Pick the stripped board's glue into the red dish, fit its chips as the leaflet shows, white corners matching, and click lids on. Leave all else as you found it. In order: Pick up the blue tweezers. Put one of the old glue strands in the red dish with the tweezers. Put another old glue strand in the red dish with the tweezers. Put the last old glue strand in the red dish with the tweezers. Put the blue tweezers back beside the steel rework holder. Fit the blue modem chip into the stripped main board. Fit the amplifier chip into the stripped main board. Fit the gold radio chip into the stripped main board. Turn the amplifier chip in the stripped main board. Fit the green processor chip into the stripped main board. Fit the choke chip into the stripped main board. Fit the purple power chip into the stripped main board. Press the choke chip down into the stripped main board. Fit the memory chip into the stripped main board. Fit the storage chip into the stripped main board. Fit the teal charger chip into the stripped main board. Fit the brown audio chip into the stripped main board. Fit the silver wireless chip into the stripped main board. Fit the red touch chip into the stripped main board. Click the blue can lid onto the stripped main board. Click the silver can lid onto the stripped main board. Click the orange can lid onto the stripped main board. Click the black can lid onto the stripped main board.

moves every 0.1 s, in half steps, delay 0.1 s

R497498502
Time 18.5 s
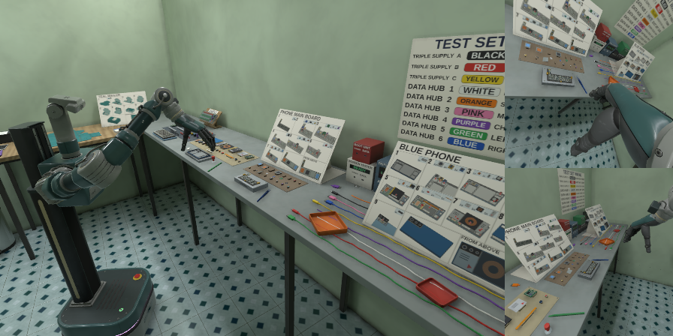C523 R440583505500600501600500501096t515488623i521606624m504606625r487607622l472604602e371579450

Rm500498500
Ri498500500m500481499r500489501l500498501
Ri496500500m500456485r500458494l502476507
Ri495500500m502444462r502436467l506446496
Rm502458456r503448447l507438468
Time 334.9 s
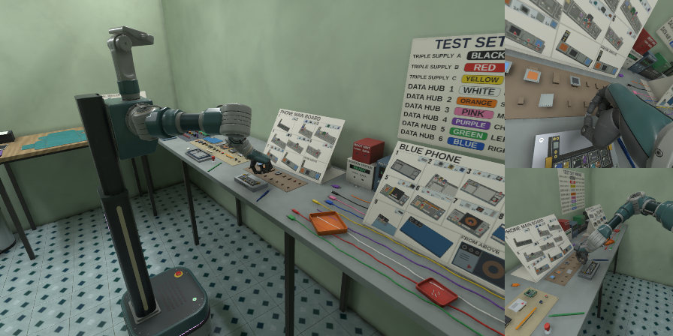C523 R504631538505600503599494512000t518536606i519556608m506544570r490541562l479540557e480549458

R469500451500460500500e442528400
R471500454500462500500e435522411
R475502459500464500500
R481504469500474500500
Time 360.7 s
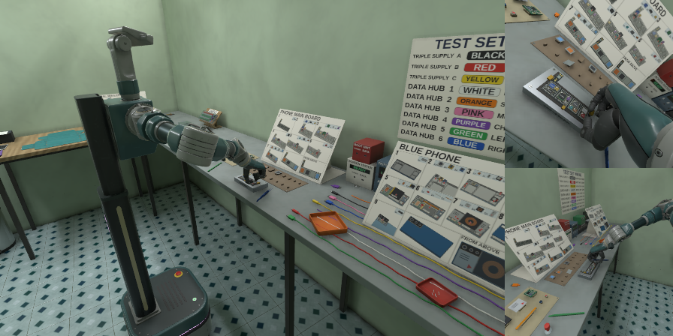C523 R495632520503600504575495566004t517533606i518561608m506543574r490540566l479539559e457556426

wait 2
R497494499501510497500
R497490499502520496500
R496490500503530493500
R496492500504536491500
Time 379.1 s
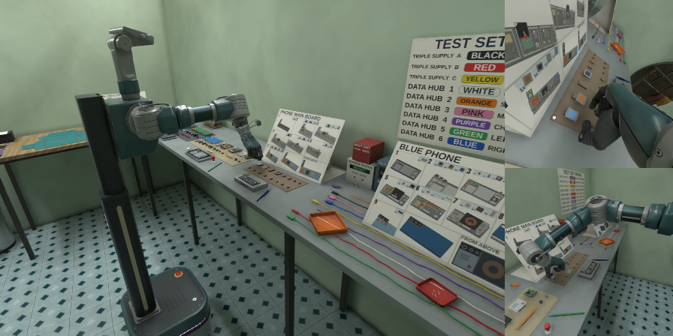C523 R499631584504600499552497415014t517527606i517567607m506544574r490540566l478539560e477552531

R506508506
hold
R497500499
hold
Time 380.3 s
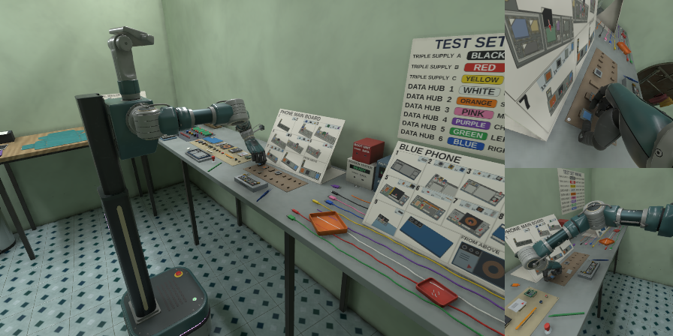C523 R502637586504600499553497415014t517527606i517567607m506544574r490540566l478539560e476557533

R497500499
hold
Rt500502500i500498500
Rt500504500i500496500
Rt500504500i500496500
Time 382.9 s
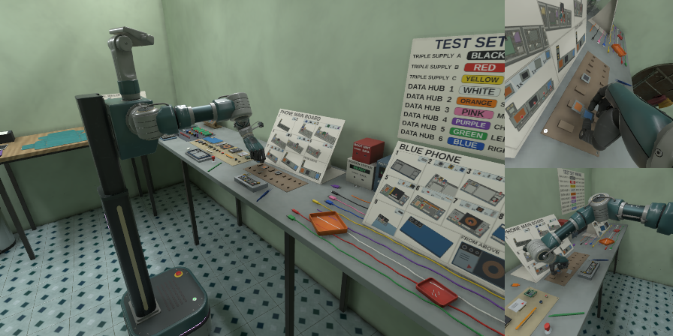C523 R500630571506600500553497415008t517530607i518562608m506543569r490541562l478540556e482548518

R481500382t500501499r500500501
R480498385m500500501l501500501
R482500384499500498500m500500501
R483498386
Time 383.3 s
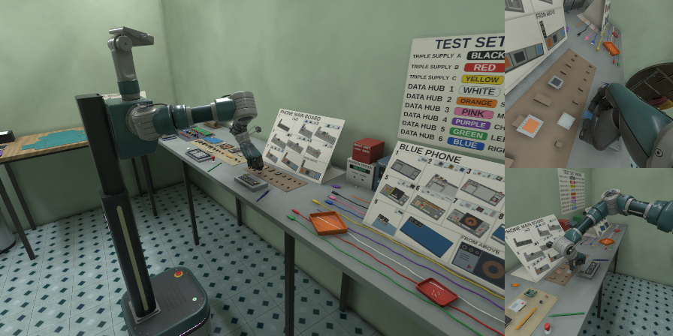C523 R497630547507600501553497415008t518530607i518562608m506543570r490541563l479540557e486545497

R482500388499502498500
R482500400
R486500424499500498500
R490502447
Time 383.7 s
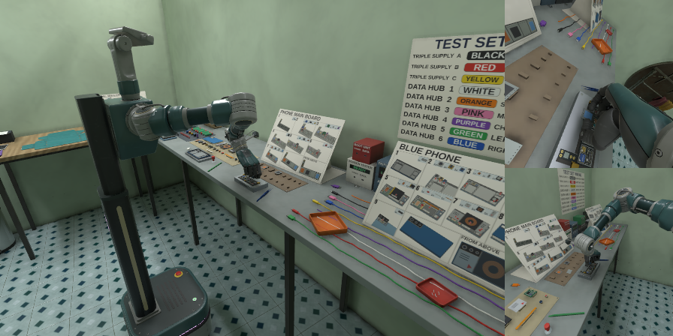C523 R494631527508600501553496415008t518530607i518562608m506543571r490541563l479540557e486544478

R494506471
R496510486e499500494
R498508497
hold
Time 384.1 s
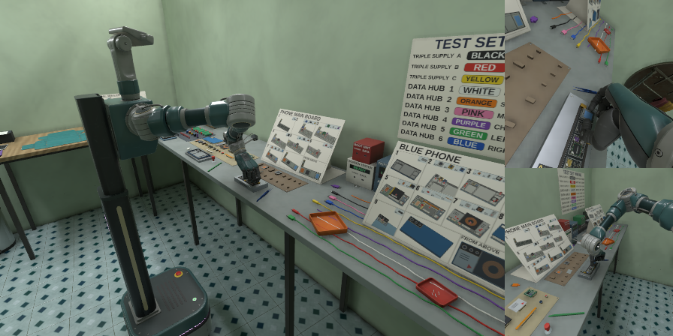C523 R494632523508600500553496415008t518530607i518562608m506543571r490541563l479540557e485544476

hold
hold
R496502500501502497500
R496506500502504496500m500500501r500500501
hold
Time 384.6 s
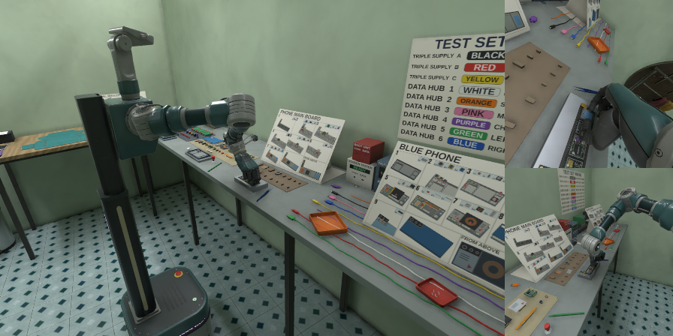C523 R494633523510600501552496415008t518530607i518562608m506543571r490541563l479540557e485544476

Rt500500499i500499499
Rt500499500r500500499
Ri500501500m500500499
Rt500499500i500502500
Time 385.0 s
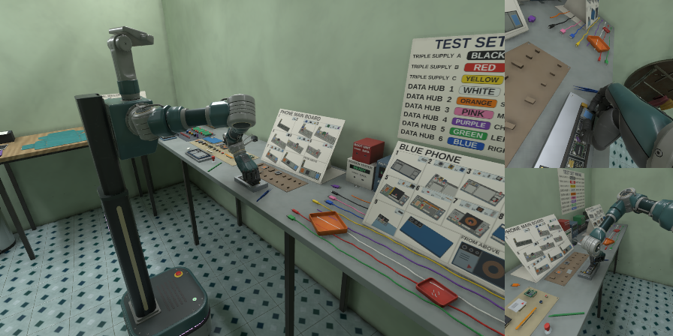C523 R494633523510600501551496414009t518529606i518562608m506543571r490541563l479540557e485544476

Rt500497500i500504500r500500501
Rt500498500m500500502r500500502l500500501
Rt500499500m500500503l500500502
Rr500500502
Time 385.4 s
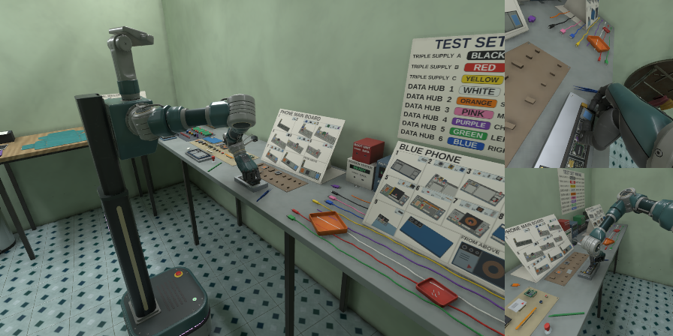C523 R494633523510600501551496414013t518527606i518566608m506543572r490541564l479539558e485544476

hold
R497494499498500501500m500500501
R498490501495500503500t500503500i500497500
R498488501494500506500t500505500i500495500
R497490502494500506500
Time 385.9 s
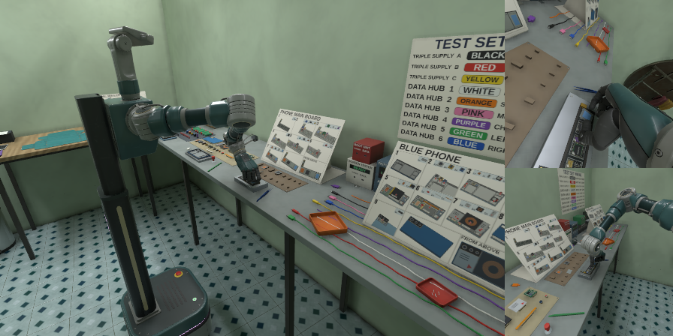C523 R494632523508600499551495414011t518529606i518565608m506543574r490541566l479540559e485544476

R496494500t500503500i500497500
R496496500t500502500
Rt500497500
Rt500498500i500499500m500500499
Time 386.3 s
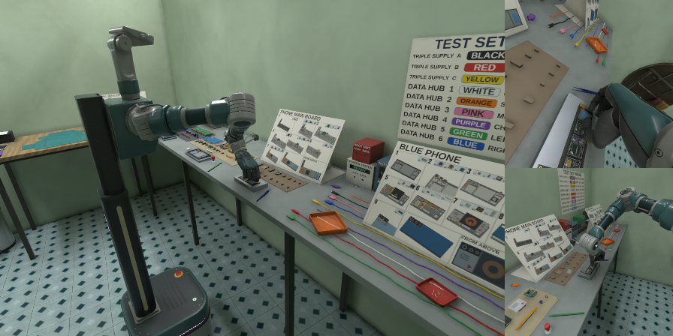C523 R493631523506600497551495414004t518533606i518561608m506543574r490541566l479540559e485543477

Rt500499500m500501500
hold
Rm500500499r500500499
R498502501500504500500m500500501r500499501
R498504501500510500500t500502500
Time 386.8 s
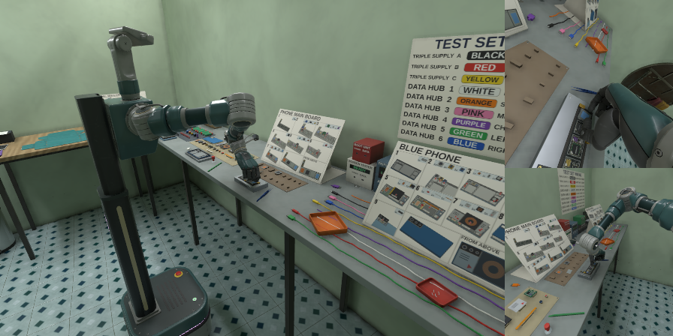C523 R493631523506600497551495414006t518532606i518560608m507544573r490541565l479540559e485543477

R497506502500514500500
R497508502500512500500
R498506501502508499500
R498506501
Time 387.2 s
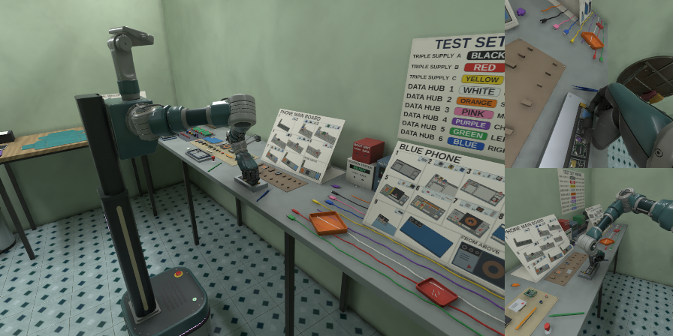C523 R493633523506600497544495410004t518533606i518560608m507544574r491540566l479540559e486544478

R497504499500496500500
R497502499499484498500
R497502499499476498500
R497502499500474500500
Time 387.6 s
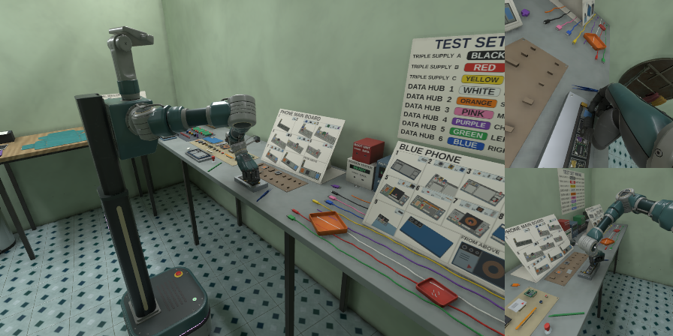C523 R493633523507600498551494414003t518534606i518560608m507544574r491540566l479540559e486545477

R497504499500480500500
R497506499500488500500i500501500
R497510499t500499501
R497514499t499499502
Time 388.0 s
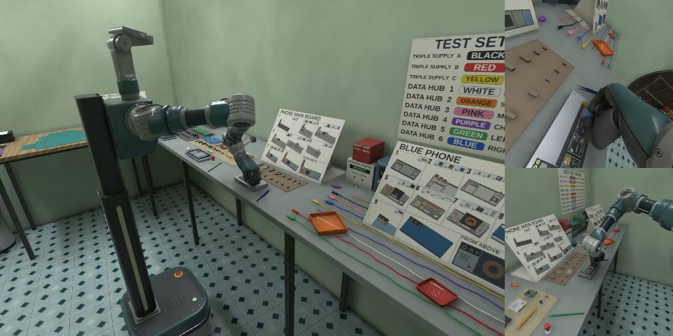C523 R493634523507600498559494420003t518534605i518561607m507544574r491540566l479540559e485544476

R497514499t499498502i500500501
Rt500500501i500499500m500500499r500501499
Rt500502500i501497499m500500497r500501498l500500499
Rt500505499i501494498r500500497l500500497
R497508499t500506499i501493498m500500497r500500497
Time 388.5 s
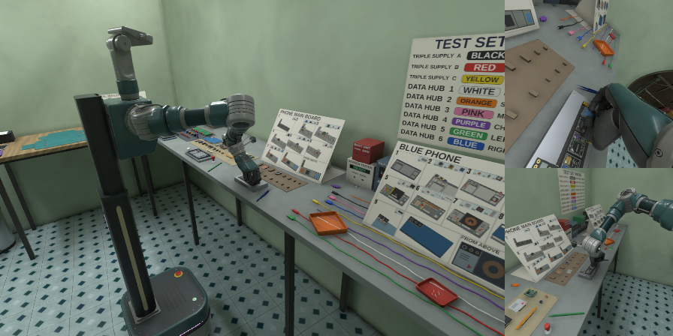C523 R493634523507600498559494420003t518535604i518561606m507544573r491540565l479540559e485545476

R498500497m500500497r499500497
R498492497i500498500m500500497r499500497l501501498
R496486498t500500501i499501501m500500497r500500497l501501498
R497484502t500493503i499506503m500500502r500501503l500500503
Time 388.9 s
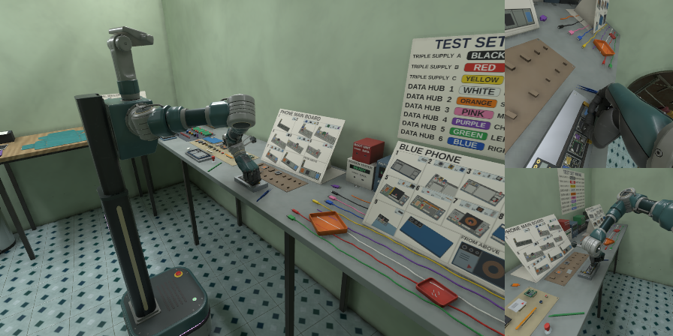C523 R493634523507600498559495420000t518540603i519555604m507544569r490540561l479540555e485544475

R497486502i499506503l500500503
R498488501
R497494499m500500502r500500502l500500502
Rm499500502
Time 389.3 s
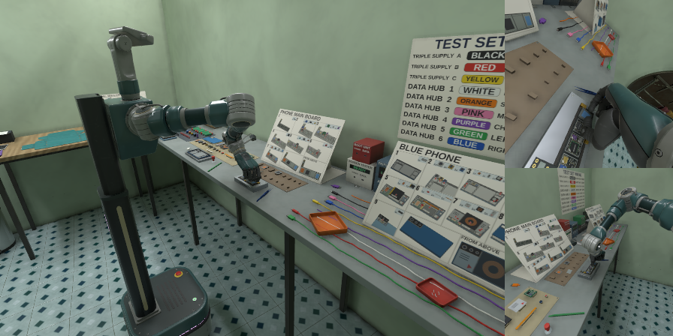C523 R493631523507600498559495420004t518533606i518561607m507544571r490541565l479540558e485543475

Rr500499501l500499501
Rm500500502
R497498502500502500500
R498502501500512500500
R498506501500522500500
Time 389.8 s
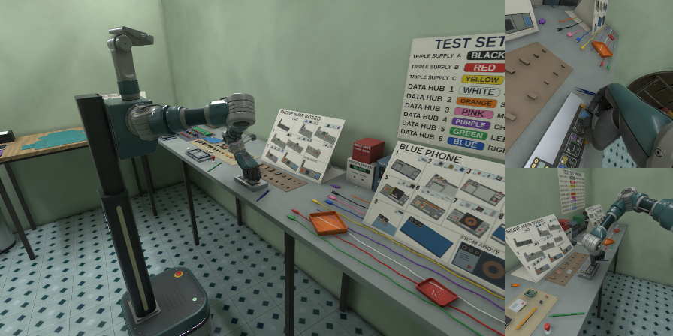C523 R493631523507600498558495419004t518533606i518561608m506543574r490540566l478539559e485543475

R497508499500524500500
R497508499500522500500
R497506499
R498506501
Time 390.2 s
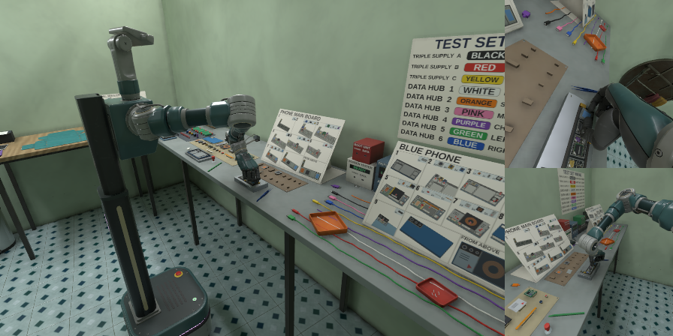C523 R493633523506600497545495411004t518533606i518561608m507544574r490540566l478539559e486545477

R497504499500492500500
R497502499500482500500e499492494
R497500499500478500500
R497502499500478500500t499500501
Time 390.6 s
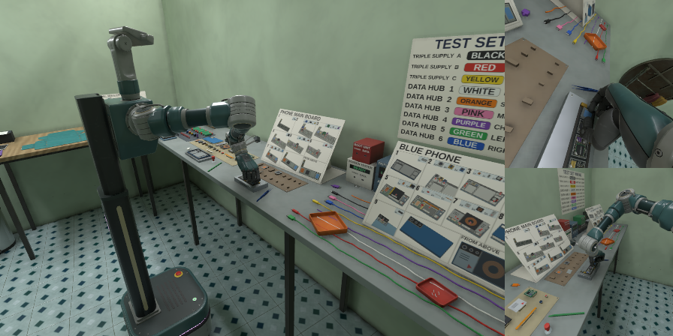C523 R493633523506600498551495414004t518533606i518561608m507544574r490540566l478539559e485544477

R497506499500486500500
R497508499
R497514499
R497516499t499499502
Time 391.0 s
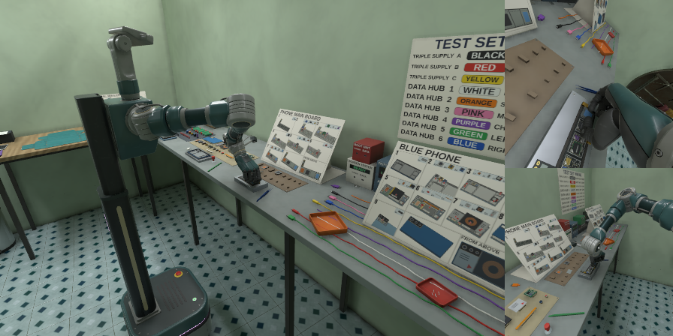C523 R493634523506600498558495419003t518534605i518561607m507544574r490540566l478539559e485544476

R497516499i499500502
hold
Rt500498504
R496514498
R496506498i499500503
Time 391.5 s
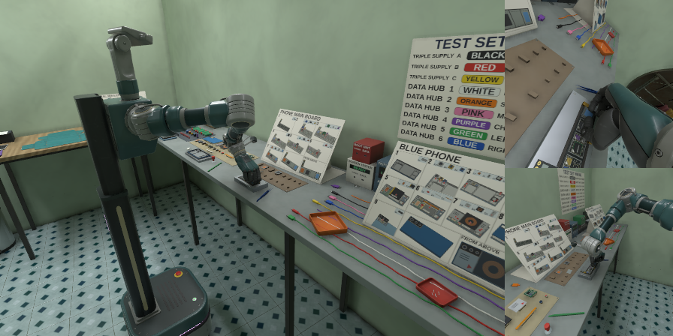C523 R493634523507600498558495419003t517534605i518561607m507544574r490540566l478539559e485544476

R496498498t500497504
R496494498t500497504
R496490498
R496488500
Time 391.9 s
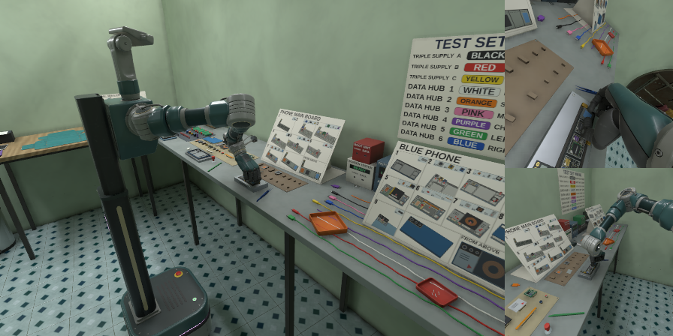C523 R494633522506600498558495419004t517533608i518560609m507544574r490540566l478539559e485544475

R497486502t500499500i500500499
Rt500501498
Rt500502497i500500498
Ri500500499
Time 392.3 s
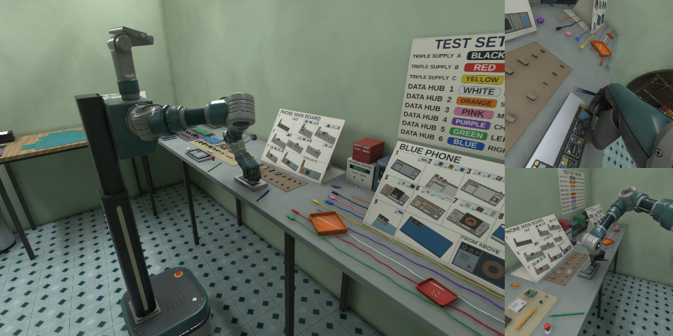C523 R493631523506600498558495419004t517533607i518560608m507544574r490540566l478539559e485543475

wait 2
R496502500499510498500
R496506500499518498500
R497508502500520500500
R497508502500518500500
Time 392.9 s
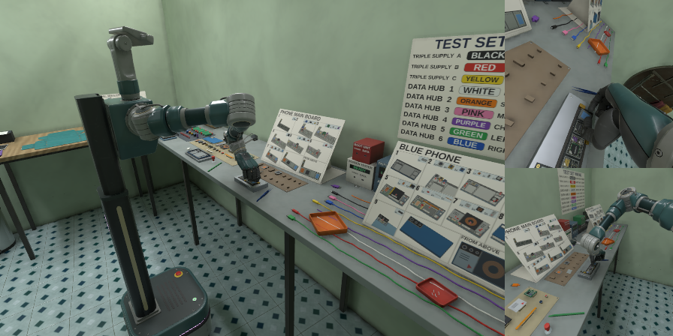C523 R493632522506600497551494414004t517534606i518560608m507544574r490540566l478539559e485544477

R498506501500512500500
R498506501500504500500
R497504499500494500500
R497502499500486500500
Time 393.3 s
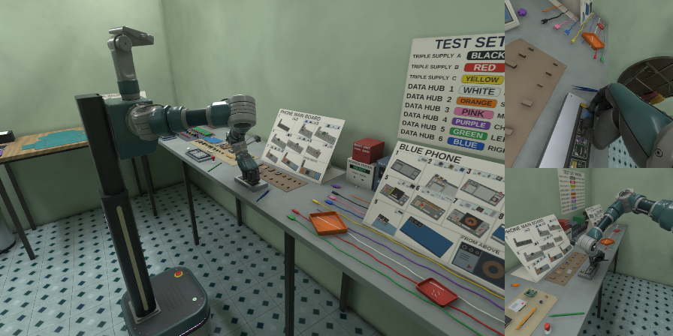C523 R493633523506600497546495411003t517534606i518560608m507544574r490540566l478539559e486545478

R497502499500482500500
R497502499500482500500t500499501
R497506499500488500500
R497510499
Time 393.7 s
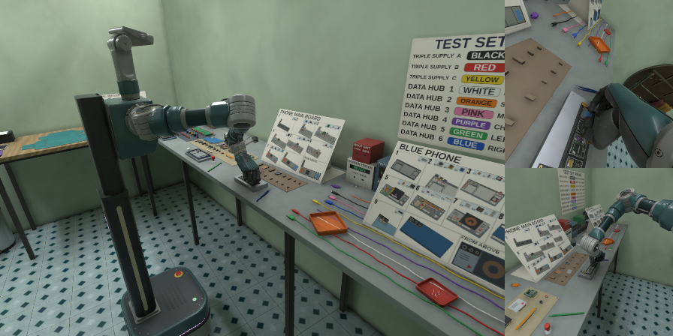C523 R493633523506600498556495417003t518534606i518560608m507544574r490540566l478539559e485545476

R497514499
R497518499t500498502
R497518499
Ri500500502
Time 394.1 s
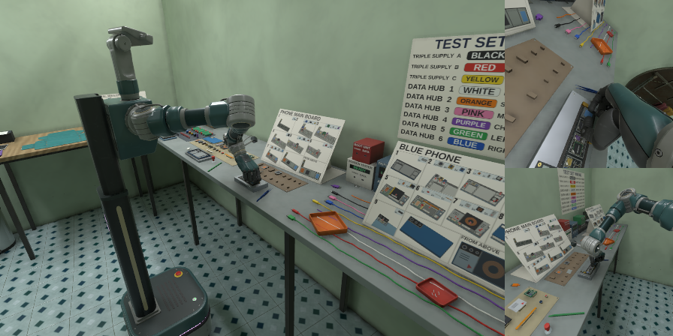C523 R493634523507600498557495418003t517534604i518561606m507544574r490540566l478539559e485545476

hold
Rt500497504
R497506499i499500503
R497498499t500496505
R497494499
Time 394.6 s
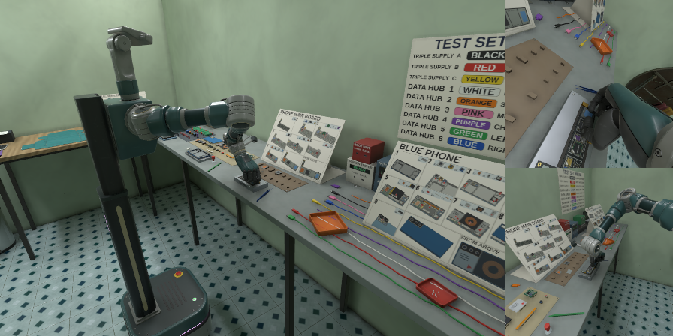C523 R493633523506600498557495418003t517534606i518560608m507544574r490540566l478539559e485545476

R496490498
R494488499
R496486500i500500499e498488501
Rt500502498
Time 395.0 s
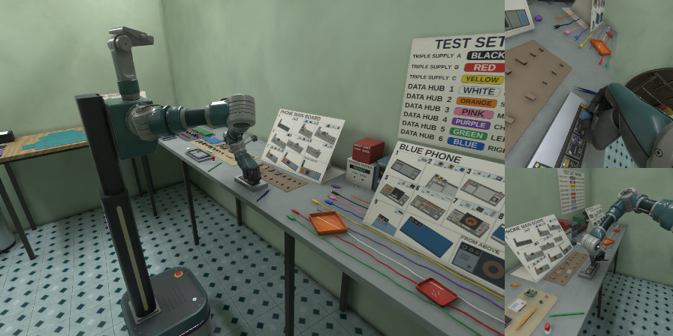C523 R493631522506600498557495418007t517531609i518561609m507544574r490540566l478539559e485543475

hold
Rt500502497i500500499
hold
hold
R497502502499508498500
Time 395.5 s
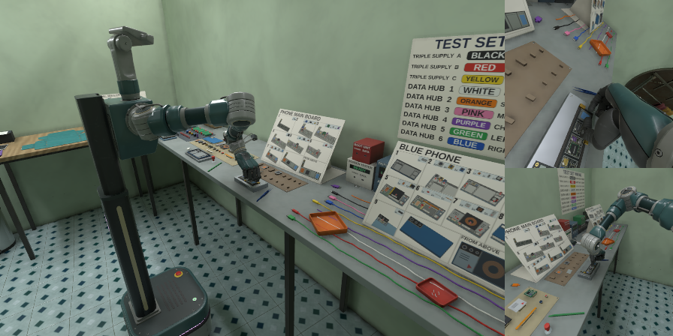C523 R493631522506600498557495418004t517533606i518561608m507544574r490540566l478539559e485543476

R497506502500514500500
R497508502500516500500
R498508501500514500500
R497508499
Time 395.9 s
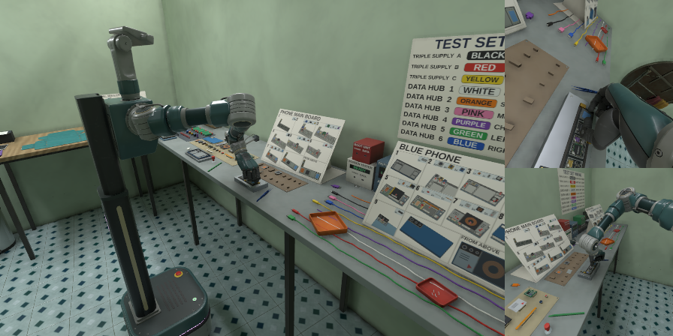C523 R493633523506600497548495413004t517533606i518561608m507544574r490540566l478539559e486544478

R497506499
R497504499500496500500
R498502501500490500500
R498502501500486500500t500500501
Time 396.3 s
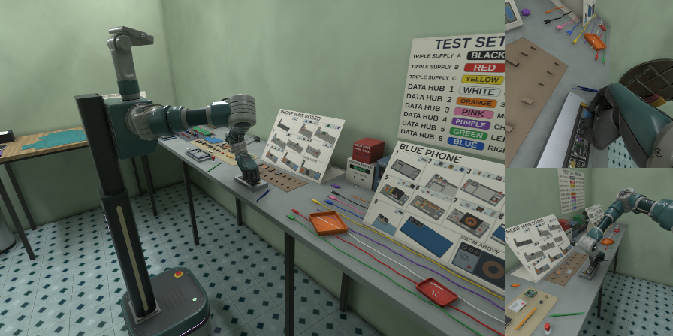C523 R493633523506600497550495413004t517533606i518561607m507544574r490540566l478539559e486544478

R497502499500486500500
R497506499
R497512499500496500500t500500501i500500501
R497516499
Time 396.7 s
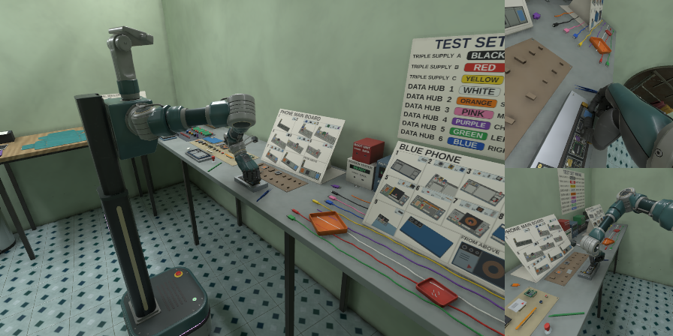C523 R493634523506600498555495417004t518534605i518561607m507544574r490540566l478539559e485544477

R497520499
Rt500499502
R499520498
Rt500499503
R499518498t500499504i500499503
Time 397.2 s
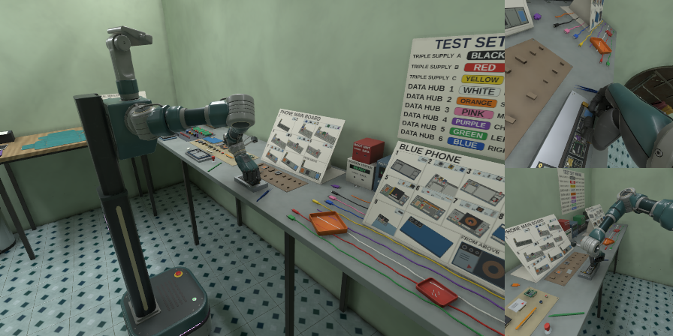C523 R493634523507600498555495417004t517534605i518561606m507544574r490540566l478539559e486545477

R497508499
R497498499
R497494499t500498503
R497492499
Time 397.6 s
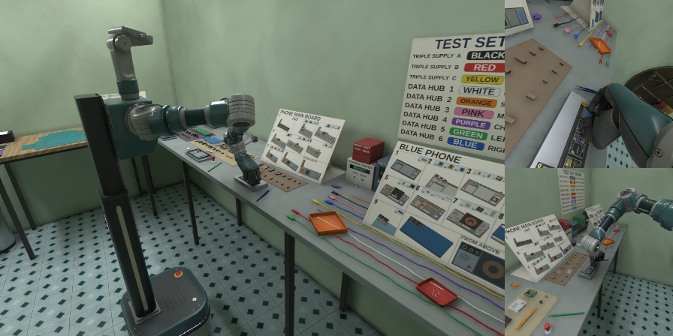C523 R493633523506600498555495417003t517533607i518560609m507544574r490540566l478539559e485544476

R496488500
R496486500i500500499
Rt500501498
hold
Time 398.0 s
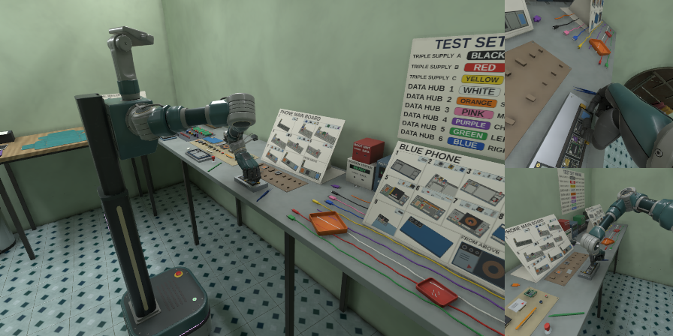C523 R493631523506600498555495417005t517532608i518560609m507544574r490540566l478539559e485543476

hold
R497502499500506500500
R496506500500512500500
R497508502500514500500
R498508501499512498500
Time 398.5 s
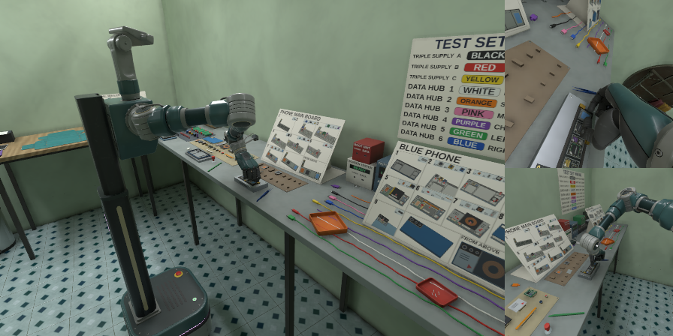C523 R493632523506600497551495414004t518533607i518560608m507544574r490540566l478539559e485544477

R498506501
hold
R497502499500494500500
R497502499500488500500
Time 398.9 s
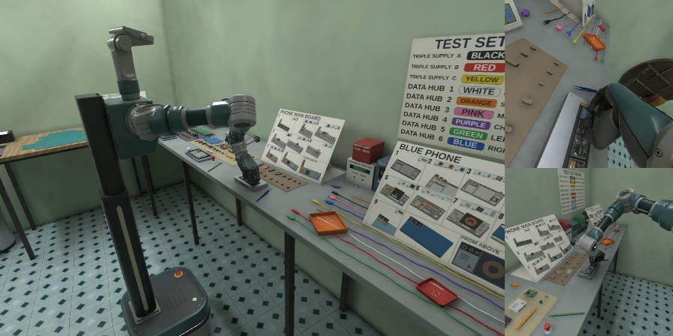C523 R493633523506600497548494412004t518533607i518560608m507544574r490540566l478539559e486545477

R497502499500484500500
R497502499500484500500
R497506499500488500500i500501499
R498510501
